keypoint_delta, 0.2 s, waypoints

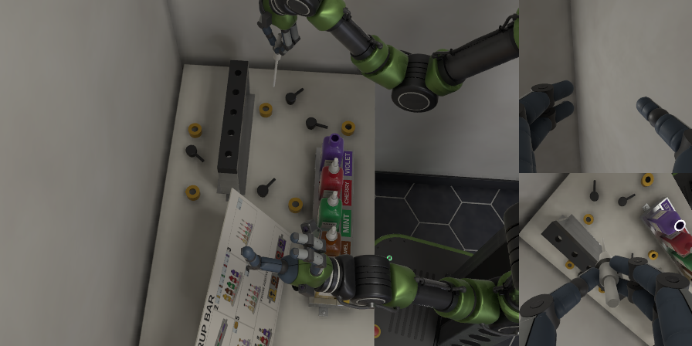R 25 1138 848, 0 100 -1, 75 -1 -66, 7, tips 0 -12 145, 12 13 147, -12 11 146. L 8 857 265, -47 -88 1, -88 47 2, 63, tips 0 41 146, 12 -40 147, -12 -40 146. Base. Camera 1548, -1 91 41, 100 1 0

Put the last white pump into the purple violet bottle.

R553498459507500492497499503t500511496i500490496m500493497 L500500500500500500499500500t500500500i500500500m500500500 B500500500
